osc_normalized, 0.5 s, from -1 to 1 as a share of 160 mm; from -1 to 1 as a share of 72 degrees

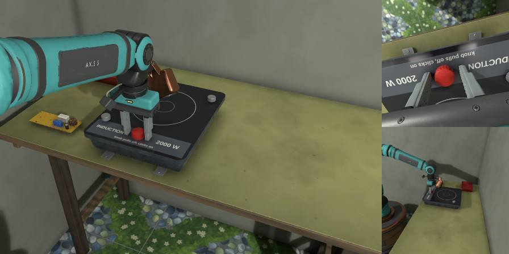R 606 250 74, 0 0 -100, -39 92 0, 50. Base. Camera 175 -365 639, 57 56 -59, 71 -70 1

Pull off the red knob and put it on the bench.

[0.002, -0.002, 0.072, -0.001, 0.002, 0.000, 0.59, 0.000, 0.000, 0.000]
